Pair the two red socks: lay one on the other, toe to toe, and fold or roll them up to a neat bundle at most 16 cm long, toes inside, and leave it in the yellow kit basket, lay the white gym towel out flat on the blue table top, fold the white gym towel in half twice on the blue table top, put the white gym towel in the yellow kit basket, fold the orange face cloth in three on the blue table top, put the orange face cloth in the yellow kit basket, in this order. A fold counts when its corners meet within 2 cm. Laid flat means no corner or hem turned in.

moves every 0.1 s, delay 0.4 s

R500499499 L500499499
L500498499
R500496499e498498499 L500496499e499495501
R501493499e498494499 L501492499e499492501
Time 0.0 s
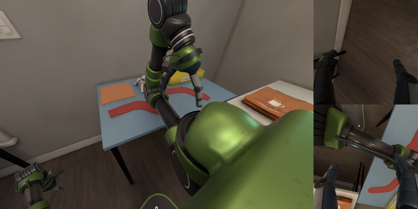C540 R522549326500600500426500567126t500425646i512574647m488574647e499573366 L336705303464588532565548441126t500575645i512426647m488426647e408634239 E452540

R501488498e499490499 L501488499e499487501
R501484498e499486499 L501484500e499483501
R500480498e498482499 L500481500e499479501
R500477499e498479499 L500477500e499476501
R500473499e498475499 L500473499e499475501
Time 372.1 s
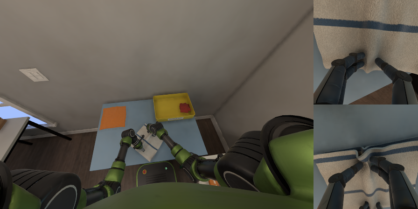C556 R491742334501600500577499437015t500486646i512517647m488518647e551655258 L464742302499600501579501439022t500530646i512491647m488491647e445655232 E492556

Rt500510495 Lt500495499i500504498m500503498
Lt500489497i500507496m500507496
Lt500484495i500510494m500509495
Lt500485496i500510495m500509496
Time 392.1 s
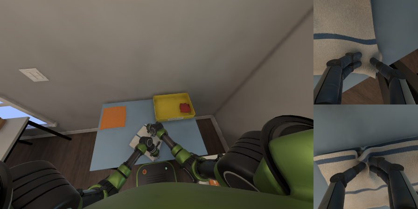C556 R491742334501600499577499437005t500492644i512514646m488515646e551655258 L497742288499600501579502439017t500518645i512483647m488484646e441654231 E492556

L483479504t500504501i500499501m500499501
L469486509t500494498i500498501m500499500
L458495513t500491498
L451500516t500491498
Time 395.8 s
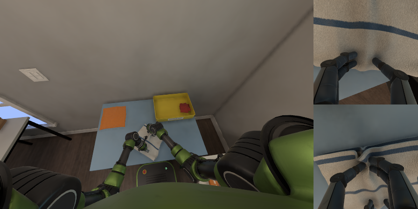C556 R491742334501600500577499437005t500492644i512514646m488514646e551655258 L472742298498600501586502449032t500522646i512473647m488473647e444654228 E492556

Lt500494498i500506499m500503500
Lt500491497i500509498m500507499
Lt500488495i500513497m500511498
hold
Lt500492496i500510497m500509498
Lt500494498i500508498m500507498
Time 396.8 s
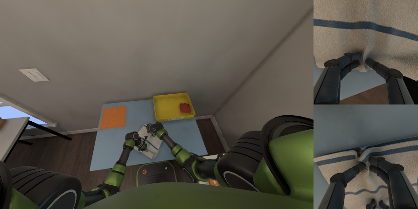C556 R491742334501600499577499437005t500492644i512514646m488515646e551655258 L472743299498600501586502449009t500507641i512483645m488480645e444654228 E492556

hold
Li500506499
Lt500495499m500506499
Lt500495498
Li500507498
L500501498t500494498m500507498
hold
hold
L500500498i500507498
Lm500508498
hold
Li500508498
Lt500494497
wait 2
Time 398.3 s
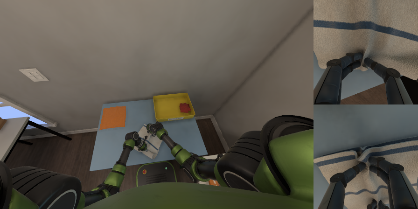C556 R491742334501600499577499437005t500492644i512514646m488515646e551655258 L472742299498600501586502449004t500505643i512486645m488482646e444654228 E492556

R496490503 L494490502
R491479508500500501500 L486479506
R484467514 L477468511500500499500
R479462517501500501500 L471462515m500507498
R474461520501500502500 L466462519503501500500t500493497
R472464521502500502500 L463465522507501501500
R470468523502500502500 L461469524511501502500
R469471523502500502500 L460471525512500502500i500507498
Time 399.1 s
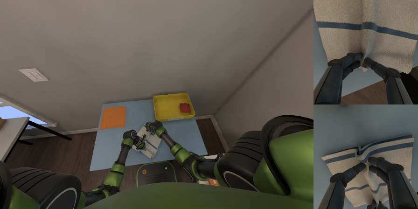C556 R488737336500600499577499437005t500492644i512513646m488514646e550655259 L469736300499600501586501449003t500505643i512487645m488483645e444654227 E492556

R467472523502500503500 L460473525513500502500
R467472523502500503500 L459473526513500503500
R467472523502500503500 L459474526512501503500i500508497m500507498
R468473523502500503500 L460474526512501503500
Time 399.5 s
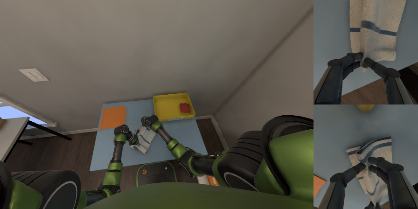C556 R477723344498600502577502437005t500492644i512513646m488514646e544653266 L455723309499600509586505449002t500505643i512486646m488483646e446654228 E492556

R472476520 L464477523511501502500
R477480517502500502500 L471480518509500502500
R486487510 L481487511506500502500
Lm500508497
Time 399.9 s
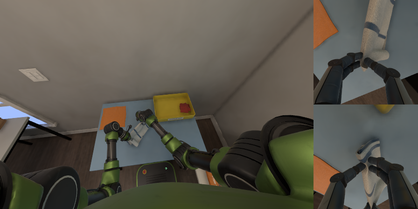C556 R467715352495600504577506437005t500492644i512513645m488514646e538651272 L442715318498597522585514450002t500504643i512486646m488483646e447654230 E492556

R499497501
Lt500493497
hold
hold
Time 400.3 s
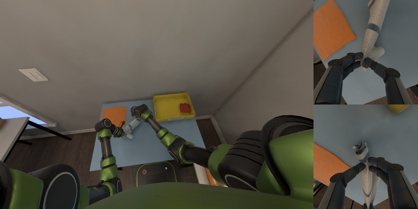C556 R459708358493600505577509437005t500492644i512513645m488514646e533648278 L432708325496594533585520451002t500504643i512487646m488483646e447655233 E492556

hold
hold
L501499499
hold
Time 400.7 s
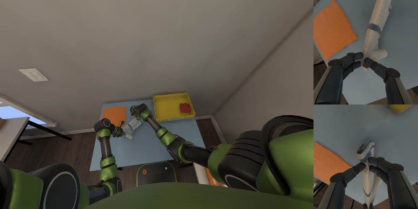C556 R458707359493600506577509437004t500492644i512513645m488514646e532648279 L431708325496594534585522451002t500504643i512486646m488484646e447655233 E492556

hold
hold
hold
hold
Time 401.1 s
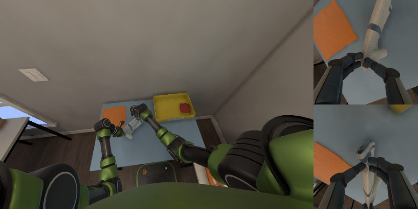C556 R458707359493600506577509437004t500492644i512513645m488514646e532648279 L431708325496594534585521451002t500504643i512486646m488484646e447655233 E492556

hold
hold
hold
hold
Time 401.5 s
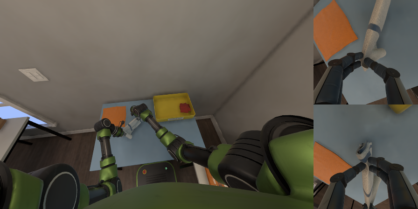C556 R458707359493600506577509437004t500492644i512513645m488514646e532648279 L431708325496594534585521451002t500504643i512486646m488484646e447655233 E492556

hold
hold
hold
hold
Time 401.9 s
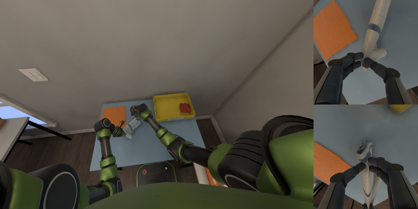C556 R458707359493600506577509437004t500492644i512513645m488514646e532648279 L431708325496594534585521451002t500504643i512486646m488484646e447655233 E492556

hold
hold
hold
hold
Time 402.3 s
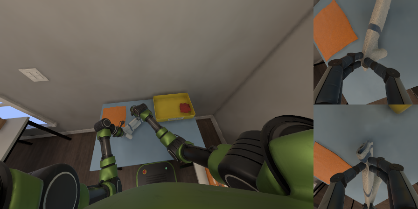C556 R458707359493600506577509437004t500492644i512513645m488514646e532648279 L431708325496594534585521451002t500504643i512486646m488484646e447655233 E492556

hold
hold
hold
hold
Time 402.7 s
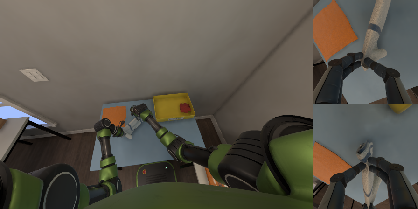C556 R458707359493600506577509437004t500492644i512513645m488514646e532648279 L431708325496594534585521451002t500504643i512486646m488484646e447655233 E492556

hold
hold
hold
hold
hold
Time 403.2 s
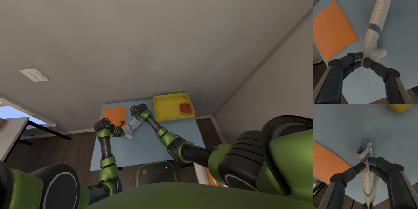C556 R458707359493600506577509437004t500492644i512513645m488514646e532648279 L431708325496594534585521451002t500504643i512486646m488484646e447655233 E492556

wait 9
R502500498 L502500498
R510506492499500499500 L510505492497500500500
R519512485498501497500 L519511486494500499500
R527518478497501496500 L527517480491500499500
R530520475497500496500 L531520477489499498500
R532522473497500496500 L533521475489499498500
R533523472497500496500 L534523473489500498500
R535524471 L536524472489500498500
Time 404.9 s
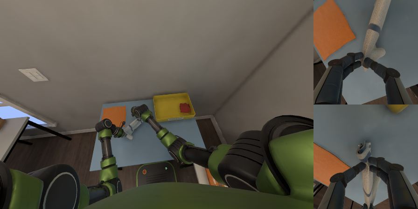C556 R462710355495600504577507436004t500492644i512513645m488514646e535650275 L435710322496595530585519450002t500504643i512486646m488484646e448655231 E492556

R537525469 L537525471489500498500
R538526468 L538525470490500498500
R538526468 L537525469491500498500
R535525472 L535524472492500499500
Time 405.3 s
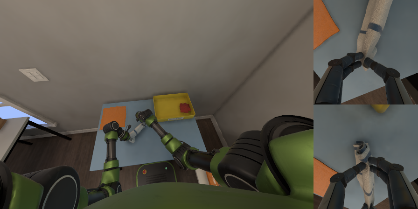C556 R473718347499600500577501436004t500492644i512513645m488514646e542653268 L446718314497599517585511449002t500504643i512487646m488484646e447654228 E492556

R531523475 L530523476494500499500
R526522479 L526522479496500499500
R522522481 L522521481
R519521483 L520521483
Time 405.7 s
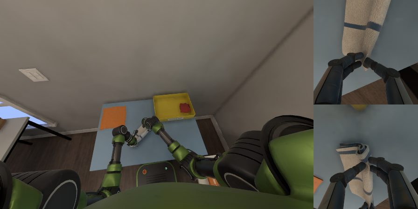C556 R484726337500600500577500436004t500492644i512513645m488514646e550654259 L457726305499600506586504448002t500505643i512487646m488484646e446654225 E492556

R517519484 L517519484
R513513489 L512513489
R507506494
Rm500491496
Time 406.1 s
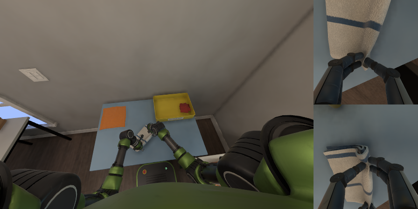C556 R493734330500600500577500436004t500492644i512513645m488514646e556655251 L466734297499600500586501448002t500505643i512487645m488484646e444654224 E492556

hold
hold
R503499497 L503499497
R505498495t500505498i500496499m500495498 L505499495t500497498i500504498m500504498
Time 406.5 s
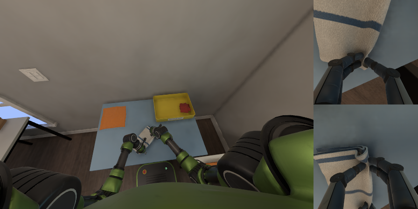C556 R498739326500600500577500436004t500492644i512513645m488514647e558655248 L471739294500600500586501448002t500505643i512487645m488484646e443654223 E492556

R507498494t500492500i500506500m500505499 L507498494t500511501i500494500m500496500
R507498494t500480502i500514501m500514500 L508498493t500523503i500485501m500488501
R508498493t500478502i500516501m500516501 L508498493t500525502i500483501m500487501
R507498493t500482501m500513501 L507498493t500519501i500484501m500487501
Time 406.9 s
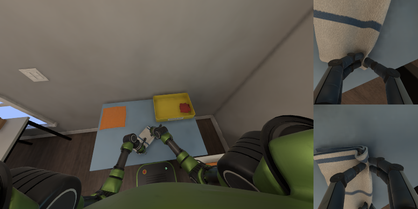C556 R498739325500600500577500436004t500492644i512513645m488514646e559655247 L471739293500600500586500448002t500505643i512487645m488484646e443653222 E492556

R507498493t500492500m500506500 L507498494t500508500i500492500m500490500
R507497494i500502500m500502500 L507498494i500498500m500496500
R507498493 L507498494m500501500
R507498494 L507498494
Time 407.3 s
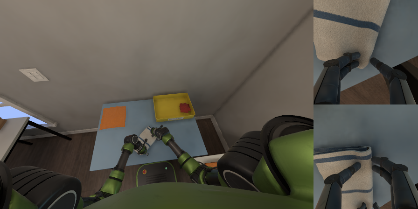C556 R500739324500600500577500436030t500477645i512524646m488524646e560654245 L473738291500600500586500448030t500523645i512476646m488476646e442653221 E492556

R505498495
L503499497
hold
R500500500
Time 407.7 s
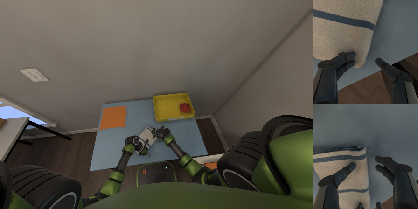C556 R503738322500600500577500436044t500469645i512530647m488530647e562654242 L476738289500600500586500448046t500531645i512469646m488468646e441653220 E492556

hold
hold
hold
R500490499 L500490499
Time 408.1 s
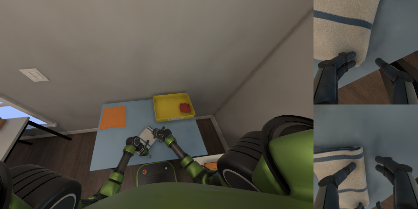C556 R504738321500600500577500436044t500469645i512530647m488530647e562654241 L477737288500600500586500448044t500531645i512469646m488470646e440653219 E492556

R500480499 L500480499
R500472499 L500473499
R501473499 L500473499
R501481499 L500481500
R500490499
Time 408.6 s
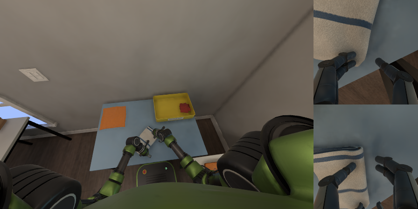C556 R504737321500600500577500436044t500469645i512530647m488530647e562654241 L477737288500600500586500448044t500531645i512470646m488470646e440653219 E492556

hold
R500499500
hold
hold
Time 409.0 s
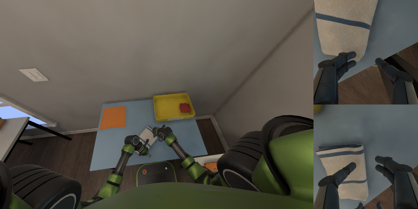C556 R504728321500600500577500436044t500469645i512530647m488530647e564654239 L477728288500600500586500448044t500531645i512470646m488470646e439652217 E492556

R498500502500493501500t500492500i500509500m500509500 L498500501500494499500t500509500i500492500m500491500
R496501505500485501500t500490500i500510500m500510500 L495501503500487499500t500510500i500490500m500490500
R493502509500474502500 L490502506500477498500
R491503512500467503500 L487503509500470498500
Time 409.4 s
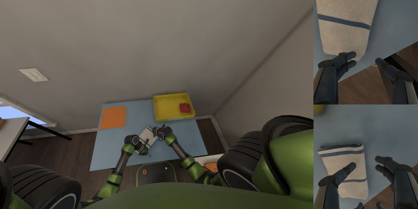C556 R504728321500600500577500436044t500469645i512530647m488530647e564653239 L477728288500600500586500448044t500531645i512470646m488470646e439652216 E492556

R489504514500462503500 L486503511501466497500
R488503516500459504500 L485504512501464497500
R488503516500458504500 L485504511501463497500
R489503516500458504500 L484504511501462497500
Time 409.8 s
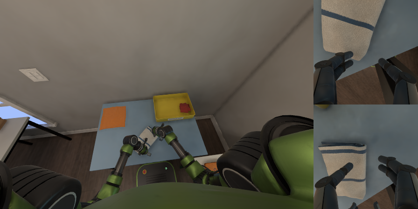C556 R503728322499600500585500448061t500460645i512538647m488538647e562654241 L475728290501600500592499460061t500540645i512462646m488462647e440652215 E492556

R489503516500458504500 L485504510501462497500
R489504515500458503500 L485504510501462497500
R490504514499459503500 L487505509501463498500
R491505512499460503500 L489506508501465498500
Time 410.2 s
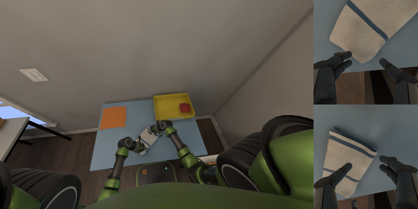C556 R499730328495600498600504499064t500459645i512539647m488540647e554655255 L470730294505600501600495506063t500541645i512460646m488460646e444650209 E492556

R493506510499467503500 L491507506501471498500
R494508507500475502500 L492509505501478498500
R495514505500485501500 L493515503501487499500
R496520504 L495521503
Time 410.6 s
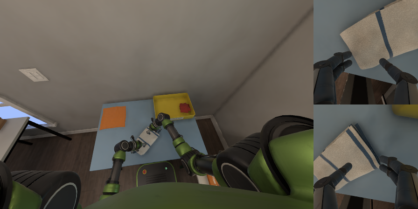C556 R495731333493600496591508541064t500459645i512539647m488540647e549654266 L465731298507600504589492545063t500541645i512460646m488460646e445649206 E492556

R498525503 L497525502
R500524501 L499524501
R500517500 L500517500500500501500
hold
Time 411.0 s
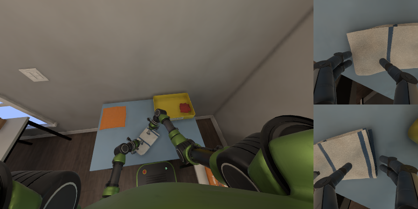C556 R493734336493599493572510569064t500459645i512539647m488540647e543651278 L463734300508599507572490568063t500541645i512460646m488460646e446649204 E492556

hold
Li500500501
Lt500501501
Rt500500501i500501500
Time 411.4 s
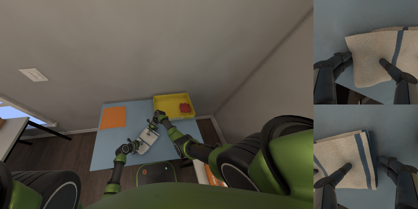C556 R492742336493599492571511570064t500459645i512539647m488540647e541648284 L462742301508599507571490569063t500540645i512460646m488460646e446650207 E492556

Rt500505501i500495500m500495500 Lt500495500i500505500m500505500
R500503498 L501503500t500495500
R499503498t500505500m500495500 L502503501m500505500
R498503497t500505500i500495500m500495500 L502503501t500495500i500505500m500505500
R498503497t500505500i500495500m500495500 L502503501t500495500i500505500m500505500
